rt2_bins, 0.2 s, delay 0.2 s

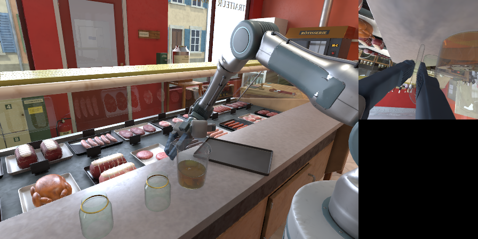R 593 50 82, -19 85 -50, -98 -20 4, 9. Camera 43 492 473, 71 -62 -33, -65 -76 2

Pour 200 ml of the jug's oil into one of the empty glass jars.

0 131 129 130 128 128 128 255
